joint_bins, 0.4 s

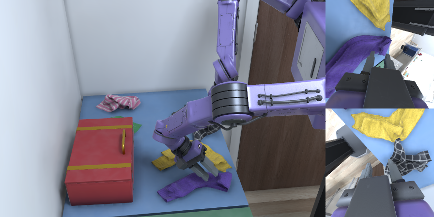R joints 121 18 36 125 -73 -46 28, 354 -107 119, 0 -1 -100, 96 -28 0, 48. L joints 89 6 40 67 -8 -97 -31, 389 108 50, -69 9 -72, -71 9 70, 30. Torso joints 826. Base. Camera 435 950 890, 10 -82 -57, -99 -11 -2

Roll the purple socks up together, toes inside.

128 129 128 128 128 127 127 131 165 148 123 201 63 205 141 110 128 128 128 128
